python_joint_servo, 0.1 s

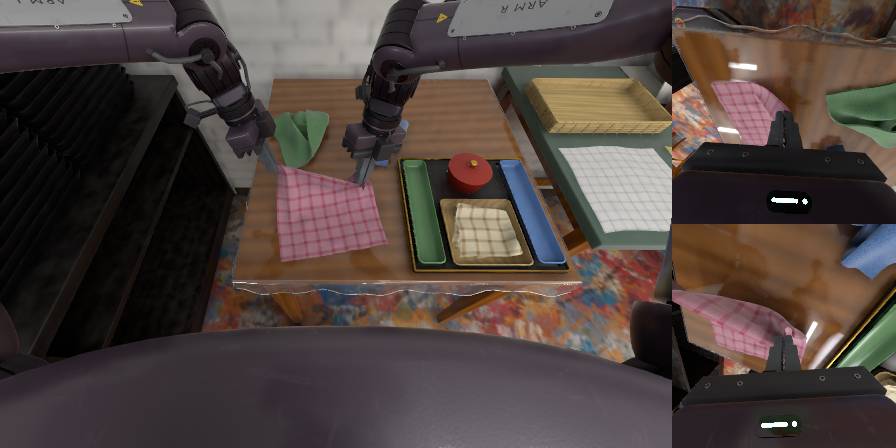R joints 115 18 -125 87 -56 38 -43, 504 -56 792, -17 18 -97, 40 -89 -24, 2. L joints 117 33 -125 91 -59 35 59, 521 139 810, -10 -26 -96, 100 -2 -9, 2. Torso joints 555. Base. Head 0 60. Camera 123 1 1249, 50 0 -87, 0 -100 0
right.servo_j([2.009, 0.310, -2.189, 1.518, -0.982, 0.663, -0.752])
right.gripper.move(0.002)
left.servo_j([2.042, 0.582, -2.179, 1.592, -1.033, 0.603, 1.038])
left.gripper.move(0.002)
torso.move(0.555)
base.move(0.000, 0.000, 0.000)
head.move(0.000, 1.046)

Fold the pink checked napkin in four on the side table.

right.servo_j([2.007, 0.297, -2.199, 1.487, -0.986, 0.677, -0.771])
right.gripper.move(0.004)
left.servo_j([2.035, 0.569, -2.180, 1.567, -1.032, 0.603, 1.030])
left.gripper.move(0.003)
